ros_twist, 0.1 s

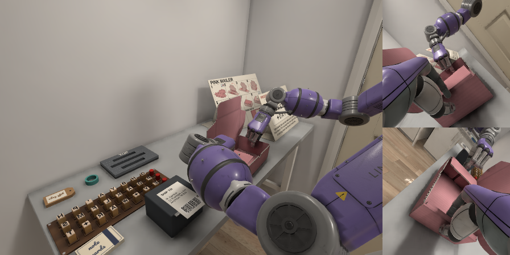R 495 -130 45, 17 0 -98, -1 100 0, 0, tips 15 37 123, 16 56 123, 7 45 62, -10 44 55. L 485 93 75, 14 -47 -87, -3 88 -48, 4, tips 15 -28 124, 18 -51 120, 6 -43 74, -10 -40 66. Base. Camera 177 614 449, 62 -68 -39, -73 -68 1

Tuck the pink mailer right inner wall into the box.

right_twist: {linear: {x: 0.000, y: 0.000, z: 0.000}, angular: {x: 0.00, y: 0.00, z: 0.00}}
right_gripper: {position: 0.000}
right_thumb: {thumb_x: 0.000, thumb_y: 0.000, thumb_z: 0.000}
right_index: {index_x: 0.000, index_y: 0.000, index_z: 0.000}
right_middle: {middle_x: 0.000, middle_y: 0.000, middle_z: 0.000}
right_ring: {ring_x: 0.000, ring_y: 0.000, ring_z: 0.000}
left_twist: {linear: {x: -0.011, y: -0.013, z: -0.011}, angular: {x: 0.57, y: 0.05, z: 0.07}}
left_gripper: {position: 0.018}
left_thumb: {thumb_x: 0.000, thumb_y: 0.000, thumb_z: 0.000}
left_index: {index_x: 0.003, index_y: -0.028, index_z: -0.005}
left_middle: {middle_x: 0.000, middle_y: 0.000, middle_z: 0.000}
left_ring: {ring_x: 0.000, ring_y: 0.000, ring_z: 0.000}
cmd_vel: {linear: {x: 0.000, y: 0.000}, angular: {z: 0.00}}
